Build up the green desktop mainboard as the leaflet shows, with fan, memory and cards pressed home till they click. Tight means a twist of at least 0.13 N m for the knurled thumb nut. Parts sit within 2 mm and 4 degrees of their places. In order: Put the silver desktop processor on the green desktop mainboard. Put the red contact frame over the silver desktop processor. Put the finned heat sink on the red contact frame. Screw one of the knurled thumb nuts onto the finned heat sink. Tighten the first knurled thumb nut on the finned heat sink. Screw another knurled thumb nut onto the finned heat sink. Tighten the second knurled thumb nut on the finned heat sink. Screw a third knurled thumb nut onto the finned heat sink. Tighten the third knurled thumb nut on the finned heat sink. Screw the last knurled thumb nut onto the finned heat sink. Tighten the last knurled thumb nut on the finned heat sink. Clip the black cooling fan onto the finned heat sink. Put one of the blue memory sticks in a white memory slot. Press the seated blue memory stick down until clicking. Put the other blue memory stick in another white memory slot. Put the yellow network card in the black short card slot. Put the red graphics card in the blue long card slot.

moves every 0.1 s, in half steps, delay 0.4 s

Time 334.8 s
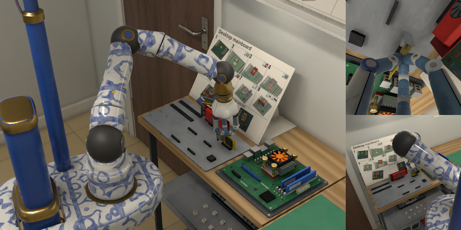C535 R536787625506600505582493557000t500492646i506504646m495504646e456695625

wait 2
R500486500
R501472498
R501460492
R503456484499502502500
R506460463497502503500e506484487
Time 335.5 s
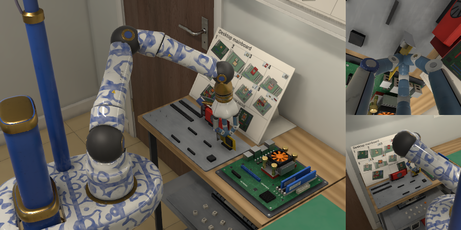C535 R536787625506600505582492557000t500493645i505504646m495504645e456695625

R509470441497500503500e513486486
R512480420496500505500e523484482
R512488409496500505500e531484479
R513496407496500505500e536488479
R513500412496500505500e538492480
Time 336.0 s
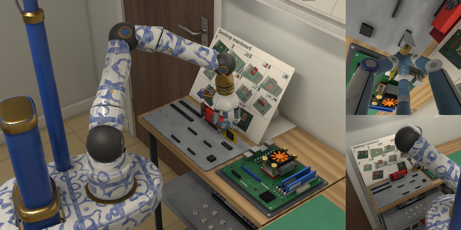C535 R536777620505600504582494556000t500493645i505504646m495504645e455691622

R512504420e536496483
R510508430497502503500
R507514446
R505522460497500501500
R501524478497500501500
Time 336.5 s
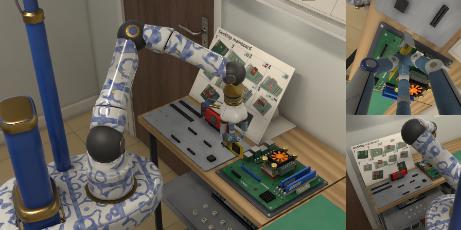C535 R540774597501600501582498557000t500493645i505504646m495504645e464687616

R501522494
R500512500
R500504500
hold
hold
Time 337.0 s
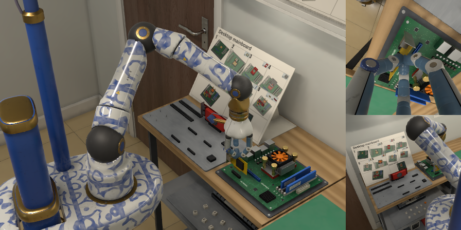C535 R541779584499600499583501556000t500493645i505504646m495504645e471687613

hold
R501502503499500502500
R499506506499498506500
R499508506
R502506501501500503500
hold
R500504500
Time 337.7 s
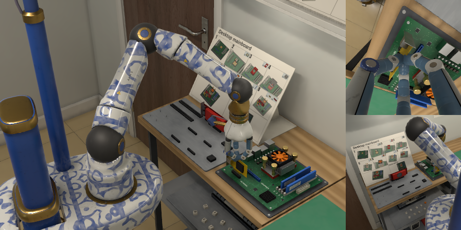C535 R541781584499600498583502556000t500493645i505504646m495504645e472688614

R499506502
R500506500
R498506499
R498508499
R500510500
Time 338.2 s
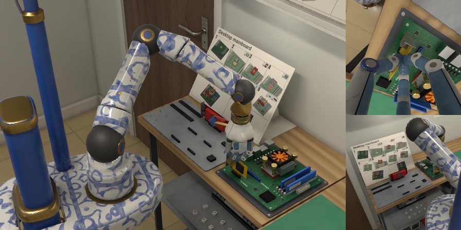C535 R541783584496600499582504557000t500493645i505504646m495504645e474689614

R500510500e504510506
R498510499t500527480
R498512499i467480467
R500514500
R500514500
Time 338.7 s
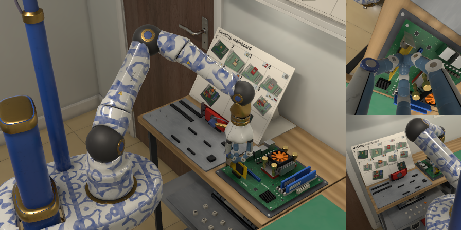C535 R541784585497600499582504557000t500493645i505504645m495504645e474690614

R498512499
R498514499
R500516500
R502500501
R500500500
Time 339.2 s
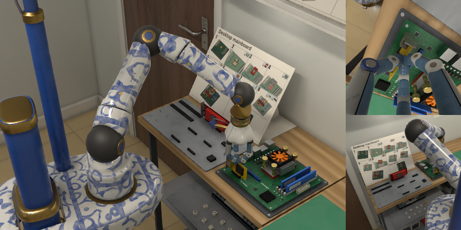C535 R541785585496600499582504556000t500493645i505504645m495504645e475691615

hold
hold
hold
hold
R499498497
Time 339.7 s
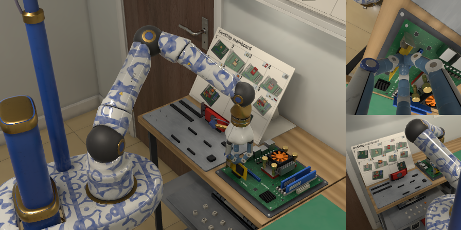C535 R542785585496600499582504557000t500493645i505504645m495504645e475691615

R499496497
hold
R500494500
hold
hold
hold
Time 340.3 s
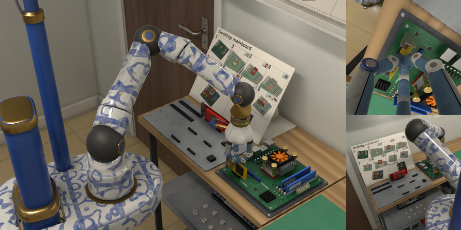C535 R541785585496600499582504557000t500493645i505504646m495504645e474690614

R500498500
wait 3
R500500500
hold
Ri468480467m532480467
Rm531480467
Rt500520487i477485479m523485479
Rt500505497i494495495m506495495
Rt500499500i503500500m497500500
Rt500498500i504500500m496500500
Rt500498499i505501500m495501500
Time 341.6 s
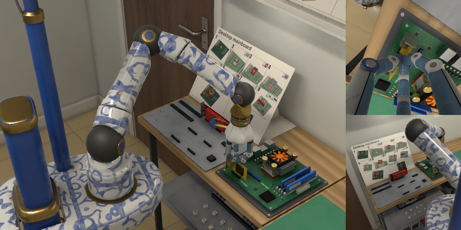C535 R541785585496600499582504557000t500493645i505504645m495504645e475690614

Rt500498499
Rt500494500i508503501m492503501
Rt500491501i508504501m492504501
Rt500494501
hold
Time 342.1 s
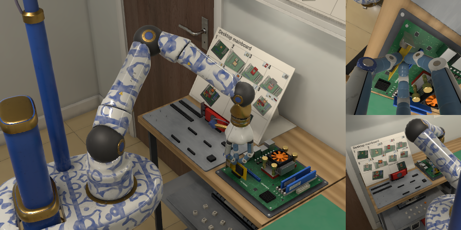C535 R541785585496600499582504557006t500489645i509505645m491505645e475690614

Ri501501500
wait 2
R500470500t500495500i503502500m497502500
R498442504503500499500t500491500i507505500m493505500
R491448525511500490500i506504500
R488468547522500481500e446458484
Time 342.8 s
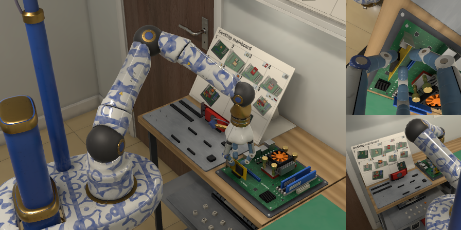C535 R541785585496600499582504557023t500481646i518509646m482509646e475690614

R487482553528502477500
R488492547530502476500
R488496541531500479500
R490496537531500479500
R490498537533500480500e486464448
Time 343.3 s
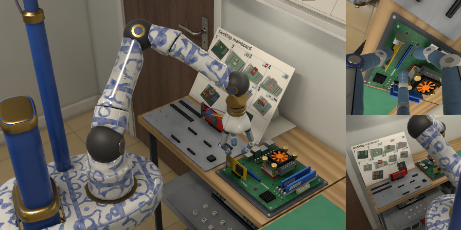C535 R540775590504600507582493556039t500473646i523513646m476514646e466683611

R489500539534498482500e495472452
R488500541535498485500e505480459
R489500543535498485500e513488471
R490498552535498490500e517498490
R488498565533496495500
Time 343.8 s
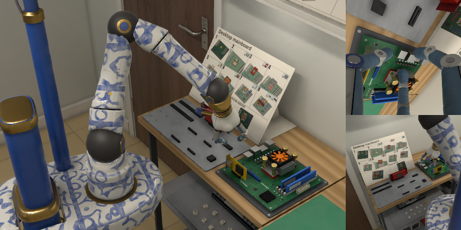C535 R538773603524590536578460549040t500472646i524514646m475514646e458671599

R486500579525494503500
R485500583513494510500
R486498575494496517500
R488498560478496519500e473504521
R492496551470496517500e472510529
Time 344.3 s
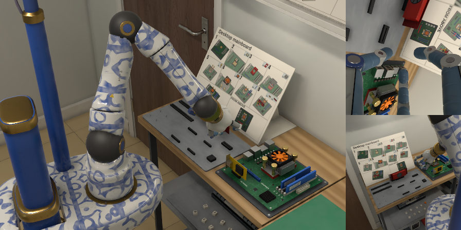C535 R535773618532572562572439534040t500472646i524514646m475514646e461669594

R495496546466498518500e474520539
R496496544467500516500e475528550
R496496542466500513500e478538558
R495498541464500512500e483546562
R494498543464500512500e490554561
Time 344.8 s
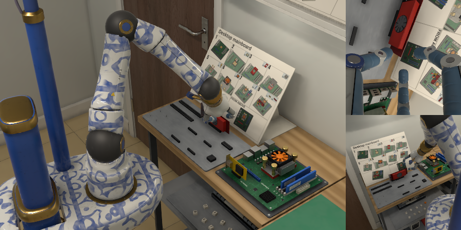C535 R531773636518581556578453541040t500472646i524514646m475514646e456671599

R495498546464500512500e497558560
R494500548465500510500e506562555
R491506549468500508500
R491512544475500506500
R495520526486502502500
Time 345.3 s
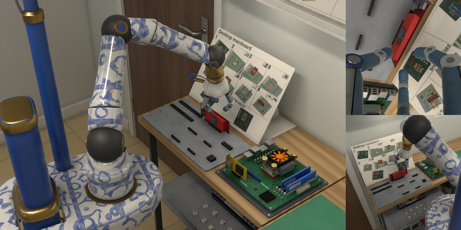C535 R529772647506596526583480553040t500472646i524514646m475514646e451682615

R501524507
R500516500
hold
hold
hold
